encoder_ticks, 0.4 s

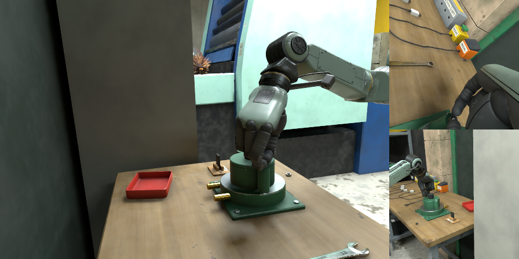R joints -8 23 89 17 -79 -36, 691 155 914, 7 -7 -99, 72 70 0, 0, tips 22 42 129, 25 69 130, 8 54 76, -13 52 68. Torso joints 693. Camera 896 643 1110, -14 -97 -21, -99 15 -5
1958,2312,3065,2243,1148,1635,0,22,42,129,25,69,130,8,54,76,-13,52,68,693

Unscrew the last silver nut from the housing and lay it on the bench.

1876,2282,3108,1972,1176,2048,4,22,39,129,25,71,130,8,54,76,-13,52,68,693
